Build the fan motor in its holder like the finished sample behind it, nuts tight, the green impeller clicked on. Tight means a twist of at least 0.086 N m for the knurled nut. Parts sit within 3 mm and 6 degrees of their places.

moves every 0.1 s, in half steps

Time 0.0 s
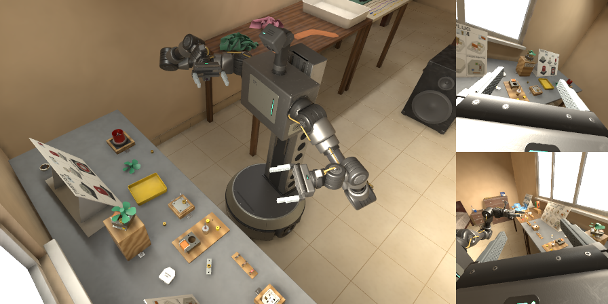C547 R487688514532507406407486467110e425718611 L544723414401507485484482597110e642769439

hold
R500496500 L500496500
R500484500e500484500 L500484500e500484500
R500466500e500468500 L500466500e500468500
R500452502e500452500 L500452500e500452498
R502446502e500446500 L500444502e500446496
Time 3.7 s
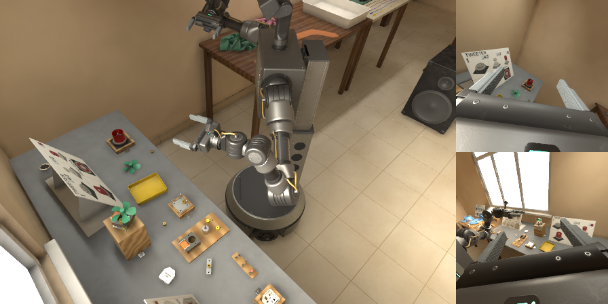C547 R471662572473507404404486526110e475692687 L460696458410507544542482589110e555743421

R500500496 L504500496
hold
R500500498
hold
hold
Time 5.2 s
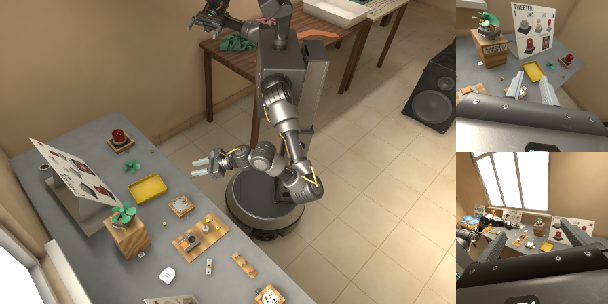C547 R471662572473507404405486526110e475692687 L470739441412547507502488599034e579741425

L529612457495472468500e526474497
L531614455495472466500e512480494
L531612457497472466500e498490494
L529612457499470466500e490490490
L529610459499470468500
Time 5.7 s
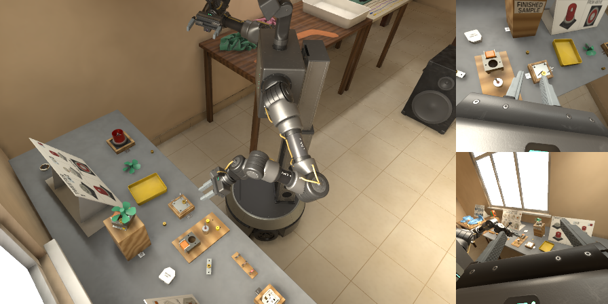C547 R471662572473507404405486526110e475692687 L477767430429569486475494597034e582738424

L531606461501474470500
L527594469501478474500
L521580477501482480500
L510556486500490488500
L506536494
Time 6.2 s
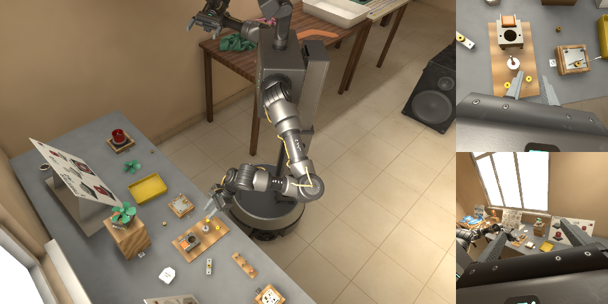C547 R471662572473507404405486526110e475692687 L483788423447581476459500591034e579739423

L502516500500498498500
L502506500
hold
L500500500
hold
hold
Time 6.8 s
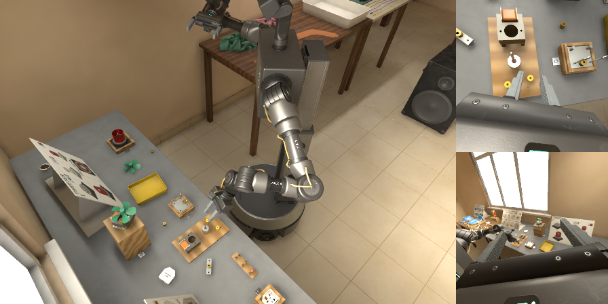C547 R471662572473507404405486526110e475692687 L483791423448582475458500591034e579740424

L492518498
L486534496
L488544496
L492536498
L498524500
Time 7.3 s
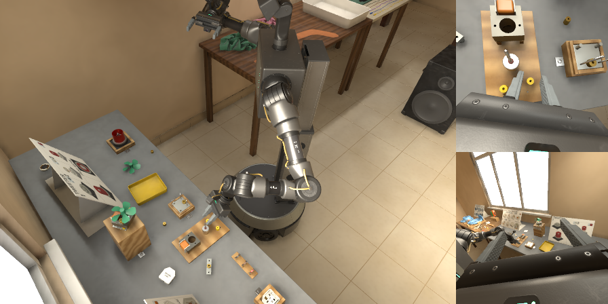C547 R471662571473507404405486526110e475692687 L481799422449582476458500591034e578746428

L500508500
hold
L500498500500500500466
L500500500
hold
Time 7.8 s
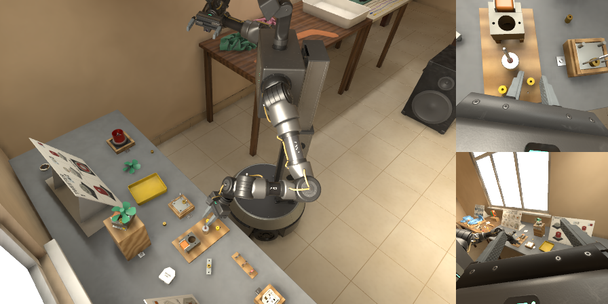C547 R471662572473507404405486526110e475692687 L481800422448582476458500591026e579747428

hold
hold
hold
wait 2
L500474500
L498448504500502500500
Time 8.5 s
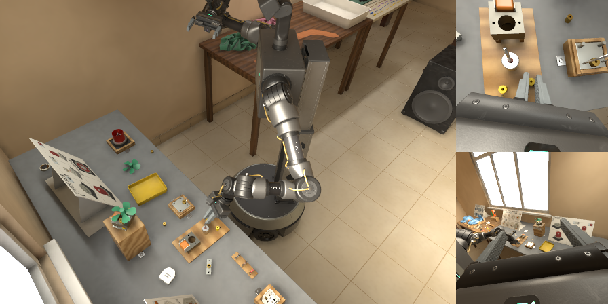C547 R471662572473507404405486526110e475692687 L481798422448582476457500591013e578746428

L480426517500508500500
L455422535500516500500
L430434556500526500500
L418454570502532500500
L416468572502534500500
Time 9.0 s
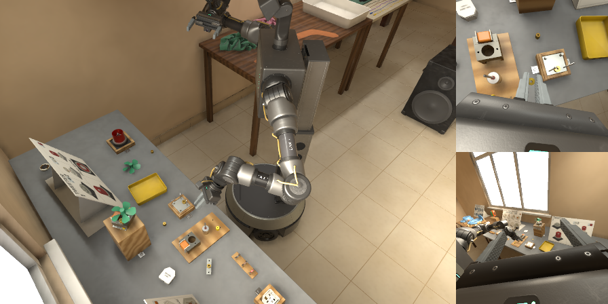C547 R471662572473507404405486526110e475692687 L469782432445582484472500596013e562730416

L420474568500532500500e405434475
L426480560500528500500e412454488
L434488554500526500500e426492504
L443498548502522500500e442528514
L463508533502516500500e466534515
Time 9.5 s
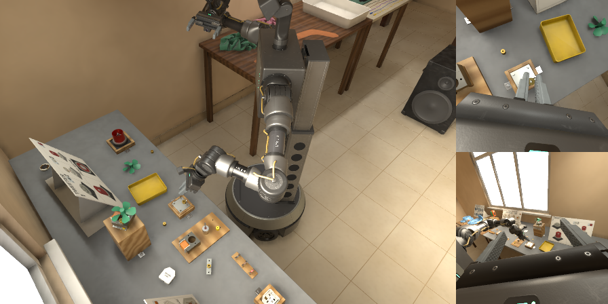C547 R471662572473507404405486526110e475692687 L451778446443582497495501600013e542724414

L484514516
L496510506
R502500502 L498504502
hold
hold
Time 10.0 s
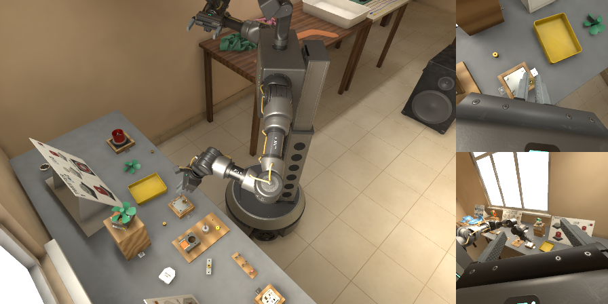C547 R471662572473507404405486526110e475692687 L449781448443582499498500600013e540727415

L500500500
hold
hold
L500504500
R500500500 L500510502
L500516502
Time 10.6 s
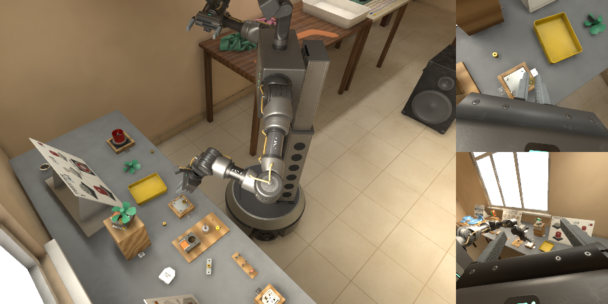C547 R471662572473507404405486526110e475692687 L449781448443582499498500600013e540728415

L500518500
L500514500
hold
hold
hold
L500514500
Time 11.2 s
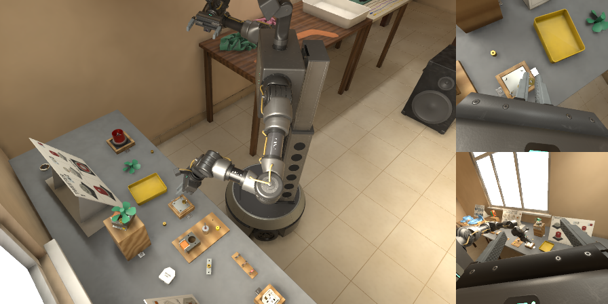C547 R471662572473507404405486526110e475692687 L449784448443582499498500600013e541730416

L500532500
L502544500
L502544500
L500536500
L500526502
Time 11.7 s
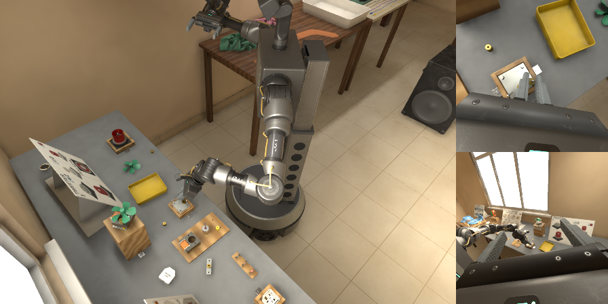C547 R471662572473507404405486526110e475692687 L449792448443582499498500600013e543735418

hold
hold
hold
L500500500500500500511
hold
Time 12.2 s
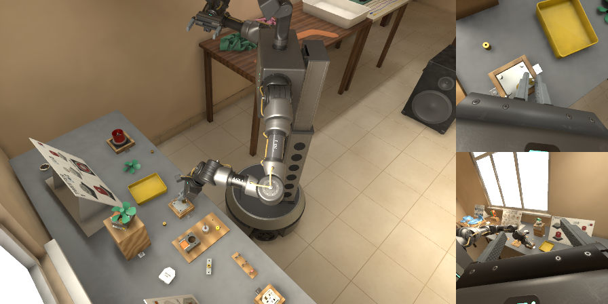C547 R471662572473507404405486526110e475692687 L449795448443582499498500600020e543736418

hold
hold
L500500500
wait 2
L500476500
L502452498
L510426490500496500500
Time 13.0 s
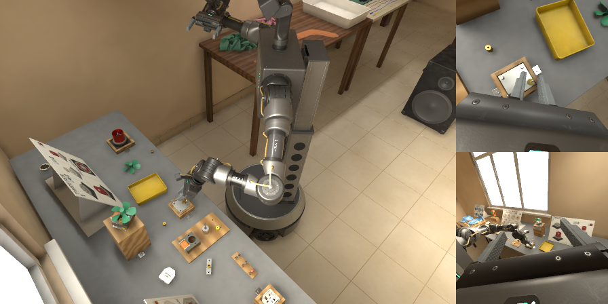C547 R471662572473507404405486526110e475692687 L449790448443582499498500600024e543733417

L522420485500492500510
L537440471500486500500
L549476463500482500500
L553498459500478500500e542442483
L557504456500476500500e556498498
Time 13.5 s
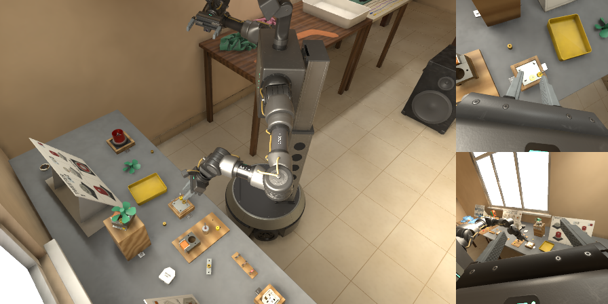C547 R471662572473507404405486526110e475692687 L458779441443582491485500599034e548715411

L565512450500472500500e574546510
L578518438500468500500e594558517
L586520430500466500500
L592522429500464498500
L594524429498462498500
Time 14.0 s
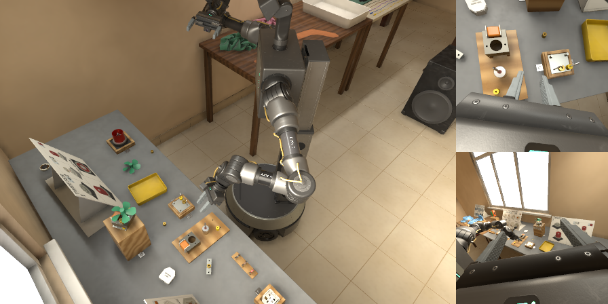C547 R471662572473507404405486526110e475692687 L477783427447582478460499592034e570727416

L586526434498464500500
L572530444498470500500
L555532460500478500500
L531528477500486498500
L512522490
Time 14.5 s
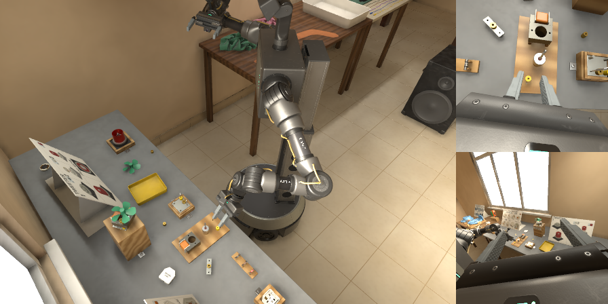C547 R471662572473507404405486526110e475692687 L494790415454582467441499580034e586737425

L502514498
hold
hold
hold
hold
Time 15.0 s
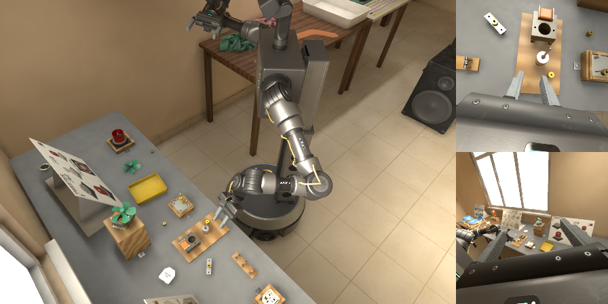C547 R471662572473507404405486526110e475692687 L494792414455582466440500580034e586738425

hold
L482494511500492500500
L463488525500482500500
L455488529500480500500
L457492529500480500500
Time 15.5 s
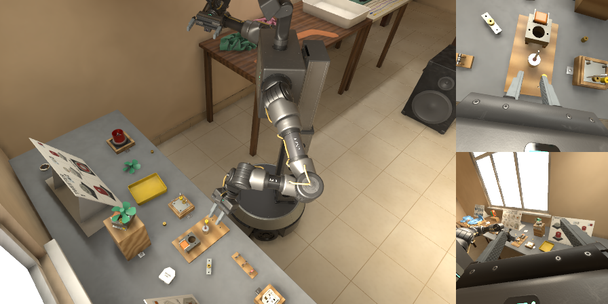C547 R472662572473507404405486526110e475692687 L489790417457582463434500575034e574731418

L461494529500482500500
L471500519500484500500
L482508509500488500500e422448486
L494514506e462476497
L498510502e482482499
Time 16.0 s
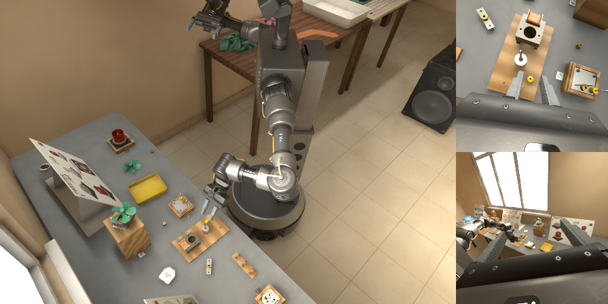C547 R471662572473507404405486526110e475692687 L481791422462582457425500566034e551716411

Le494488500
L502502502500500500500
hold
L498500502
hold
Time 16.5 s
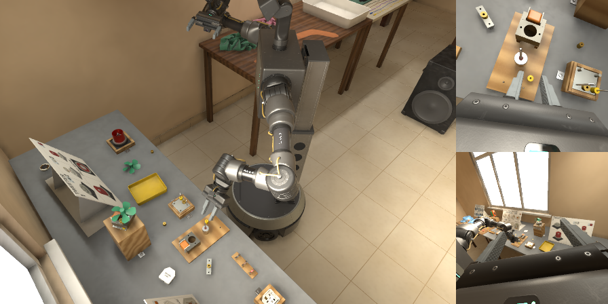C547 R471662572473507404405486526110e475692687 L482792422462582457425500566034e551715411

L500500500
L500504498
L496520496
L492534492
L492540492
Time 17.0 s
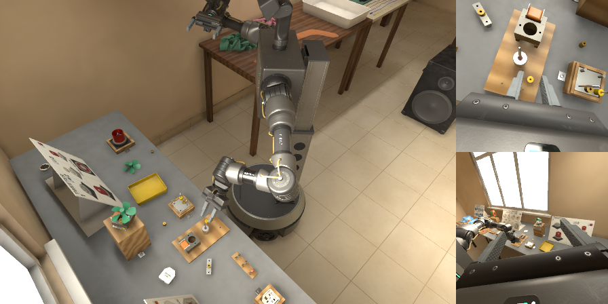C547 R471662572473507404405486526110e475692687 L481795421462582457425500566034e552719412

L496534494
L498520500
hold
L500498502500500500500
L500498500500500500466
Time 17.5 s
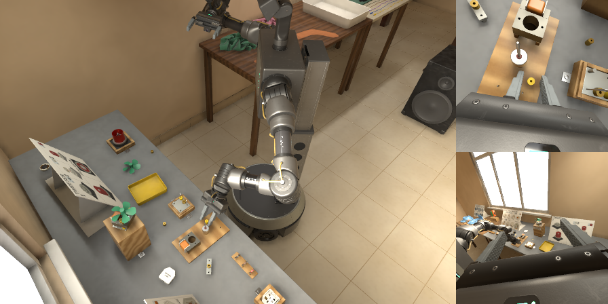C547 R471662572473507404405486526110e475692687 L480800421462582457425500566034e555723413

hold
L500500500
hold
hold
hold
hold
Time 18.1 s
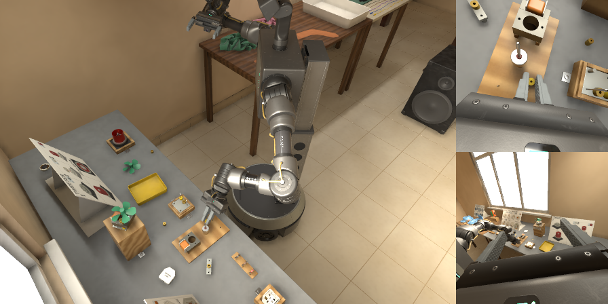C547 R471662572473507404405486526110e475692687 L480800421462582457425500566014e555723413

hold
L498478502500502500500
L494456504500506500500
L478442515500524500500
L463448531500542498500
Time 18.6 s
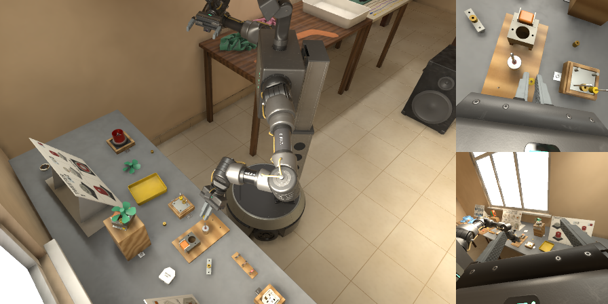C547 R471662572473507404405486526110e475692687 L477792423458582461432500573014e553716411

L453454539500552500500
L451458541500556502500
L453464541502556502500
L453468541500558500500
L451470541500556500500
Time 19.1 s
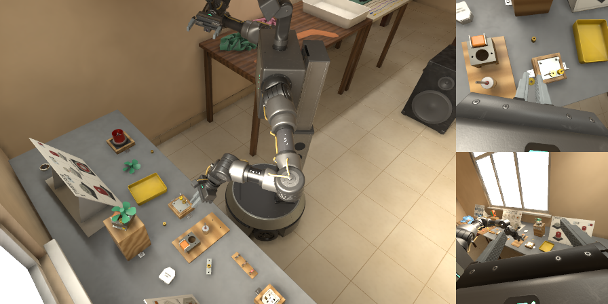C547 R471662572473507404405486526110e475692687 L465782433445582485474501596014e557717411

L453472541500556500500
L461480537500550500500e482478495
L469490529500540502500e480476497
L479502519502526502500
L490512510502514500500
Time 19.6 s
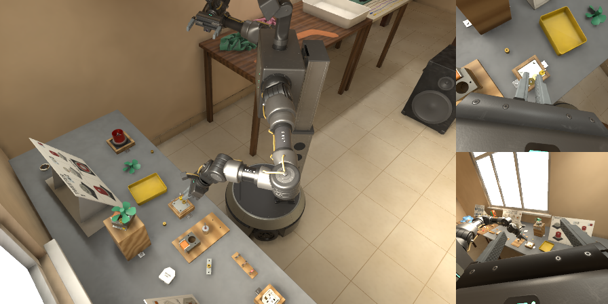C547 R471662572473507404405486526110e475692687 L457779440442582504508500600014e552712410

L496510504
L500506502
hold
hold
hold
hold
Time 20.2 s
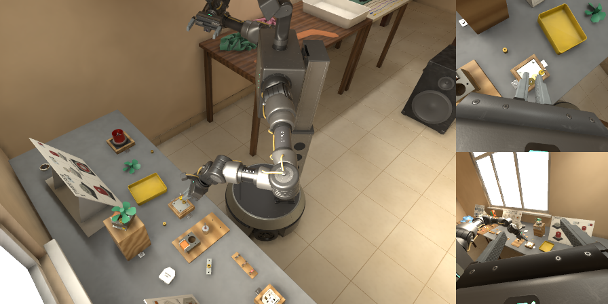C547 R471662572473507404405486526110e475692687 L457781440443582505508500600014e552711410

L498504500
L498510500
L500514498
L500518498
hold
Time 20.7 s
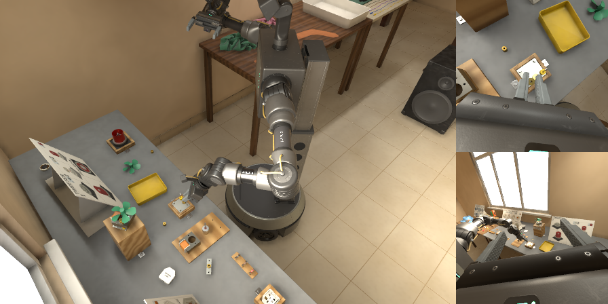C547 R471662572473507404405486526110e475692687 L457784440443582505508500600014e551711410

L500504500
hold
hold
hold
L500516500
L500534500
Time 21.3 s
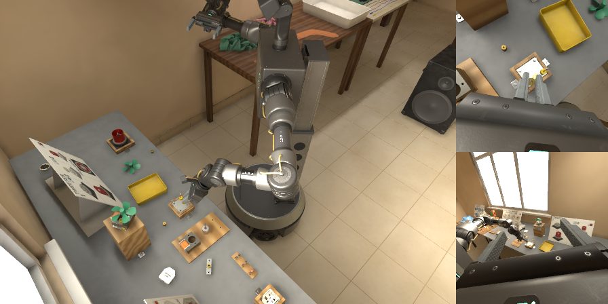C547 R471662572473507404405486526110e475692687 L457786440443582505508500600014e551711410

L500544500
L500544500
L500536500
L500526502
L500512502
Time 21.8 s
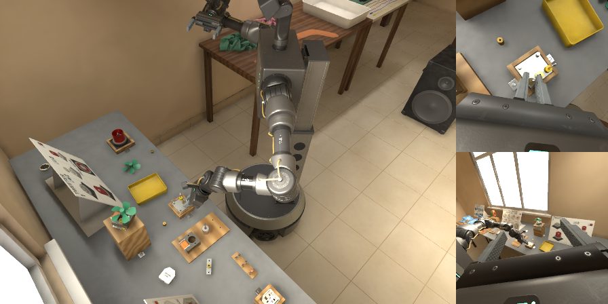C547 R471662572473507404405486526110e475692687 L457795440443582505508500600014e552719412

hold
hold
L500502500500502500510
hold
hold
hold
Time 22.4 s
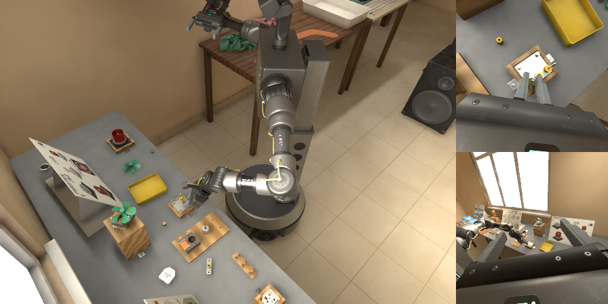C547 R471662572473507404405486526110e475692687 L457795440443582505509500600014e552719412

hold
hold
hold
L500498500
hold
hold
